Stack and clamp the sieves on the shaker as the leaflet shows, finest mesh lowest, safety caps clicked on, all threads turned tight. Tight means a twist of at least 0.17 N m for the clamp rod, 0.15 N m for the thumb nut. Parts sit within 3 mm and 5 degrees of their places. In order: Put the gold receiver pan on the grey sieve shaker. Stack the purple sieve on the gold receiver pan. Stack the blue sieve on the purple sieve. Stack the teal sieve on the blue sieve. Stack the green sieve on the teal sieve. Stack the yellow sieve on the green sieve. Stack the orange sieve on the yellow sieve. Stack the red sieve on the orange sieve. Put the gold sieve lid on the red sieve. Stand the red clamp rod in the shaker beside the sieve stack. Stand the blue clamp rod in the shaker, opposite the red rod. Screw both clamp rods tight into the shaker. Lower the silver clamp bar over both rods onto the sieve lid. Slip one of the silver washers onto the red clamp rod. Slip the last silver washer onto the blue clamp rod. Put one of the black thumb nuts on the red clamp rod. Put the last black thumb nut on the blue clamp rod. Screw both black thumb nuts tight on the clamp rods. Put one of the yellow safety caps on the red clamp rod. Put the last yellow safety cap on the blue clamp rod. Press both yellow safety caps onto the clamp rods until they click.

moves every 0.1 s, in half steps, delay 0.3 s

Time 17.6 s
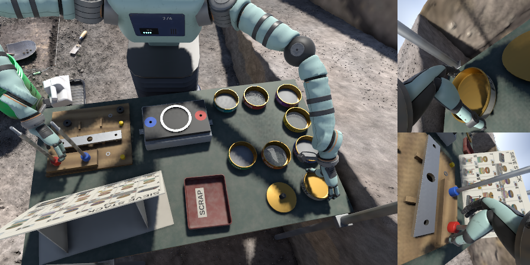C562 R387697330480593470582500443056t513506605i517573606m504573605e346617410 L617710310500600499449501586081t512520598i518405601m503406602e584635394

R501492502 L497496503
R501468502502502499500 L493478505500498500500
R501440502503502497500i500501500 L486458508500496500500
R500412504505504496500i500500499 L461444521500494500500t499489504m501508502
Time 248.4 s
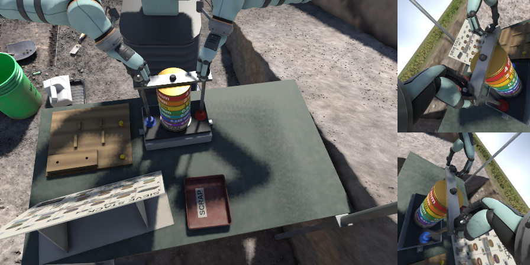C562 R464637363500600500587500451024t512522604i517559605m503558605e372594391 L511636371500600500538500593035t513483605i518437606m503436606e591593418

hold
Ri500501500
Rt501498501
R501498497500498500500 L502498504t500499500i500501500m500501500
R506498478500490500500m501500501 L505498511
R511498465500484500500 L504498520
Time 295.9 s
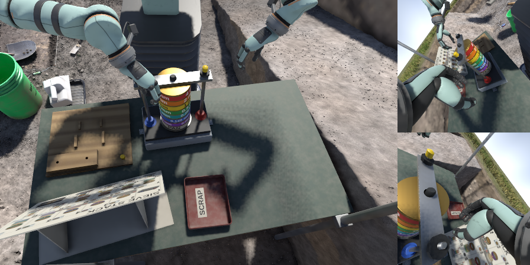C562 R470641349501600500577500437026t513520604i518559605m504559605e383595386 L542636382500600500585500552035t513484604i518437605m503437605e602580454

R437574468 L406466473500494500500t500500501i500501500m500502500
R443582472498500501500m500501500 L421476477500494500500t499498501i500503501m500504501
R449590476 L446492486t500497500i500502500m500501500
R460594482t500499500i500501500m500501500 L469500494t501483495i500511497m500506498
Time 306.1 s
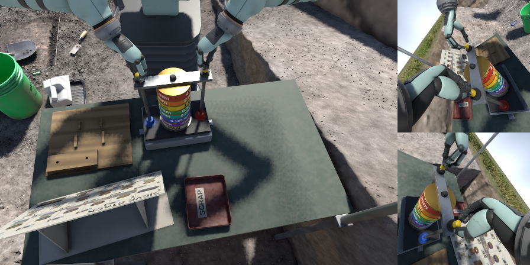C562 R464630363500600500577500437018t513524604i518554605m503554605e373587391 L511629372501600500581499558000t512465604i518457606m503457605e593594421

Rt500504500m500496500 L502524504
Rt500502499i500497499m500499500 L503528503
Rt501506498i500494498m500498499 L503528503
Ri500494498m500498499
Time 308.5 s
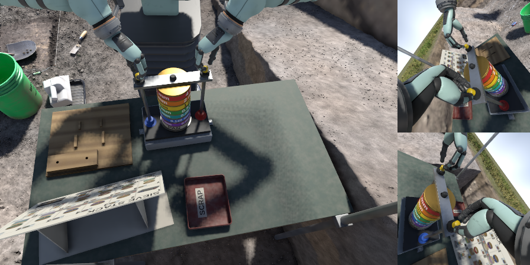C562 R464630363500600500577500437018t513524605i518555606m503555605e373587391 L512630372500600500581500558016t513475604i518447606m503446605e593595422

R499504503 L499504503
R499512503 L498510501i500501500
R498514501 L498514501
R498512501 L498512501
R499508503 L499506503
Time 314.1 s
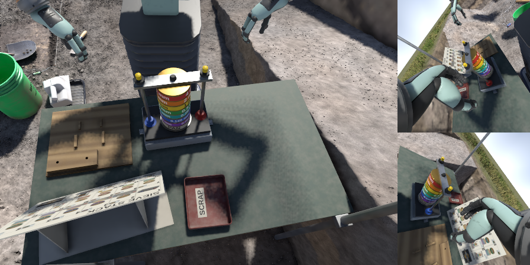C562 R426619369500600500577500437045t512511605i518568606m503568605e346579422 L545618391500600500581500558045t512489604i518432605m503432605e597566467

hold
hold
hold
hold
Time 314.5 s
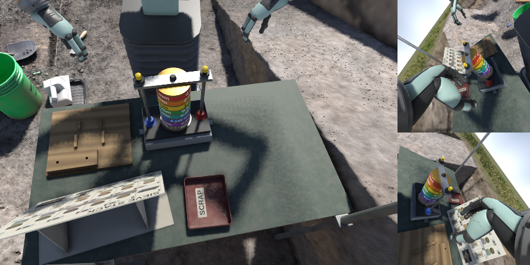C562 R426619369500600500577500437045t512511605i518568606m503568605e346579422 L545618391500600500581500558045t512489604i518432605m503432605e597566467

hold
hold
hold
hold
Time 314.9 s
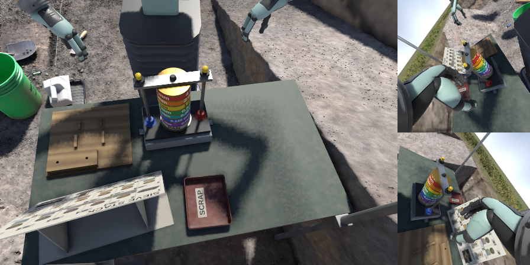C562 R426619369500600500577500437045t512511605i518568606m503568605e346579422 L545618391500600500581500558045t512489604i518432605m503432605e597566467

hold
hold
hold
hold
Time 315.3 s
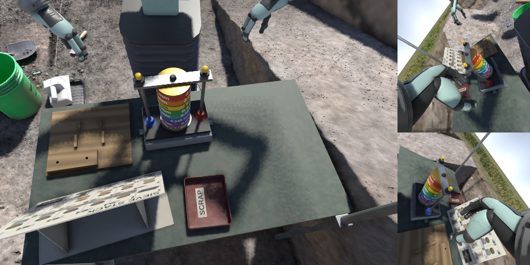C562 R426619369500600500577500437045t512511605i518568606m503568605e346579422 L545618391500600500581500558045t512489604i518432605m503432605e597566467

done
